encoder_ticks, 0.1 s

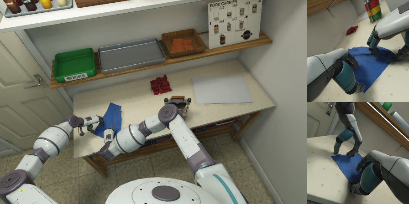R joints 91 1 -118 90 21 -87 120, 664 202 833, 33 -5 -94, 94 -13 33, 52, tips 21 22 154, 30 94 154, 6 94 154. L joints 85 51 -94 76 111 -38 -48, 768 292 839, 1 -1 -100, -55 83 -2, 56, tips 21 -20 153, 30 -96 155, 6 -96 155. Torso joints 531. Base. Camera 49 21 2036, 56 -14 -81, -27 -96 -2
3086,2054,710,3077,2285,1060,3414,52,21,22,154,30,94,154,6,94,154,3017,2628,977,2918,3314,1621,1506,56,21,-20,153,30,-96,155,6,-96,155,531,0,0,2048

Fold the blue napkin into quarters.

3084,2052,707,3073,2281,1059,3417,57,22,17,154,30,94,154,6,94,154,3017,2627,977,2916,3315,1620,1505,57,21,-19,153,30,-96,155,6,-97,155,530,0,0,2048
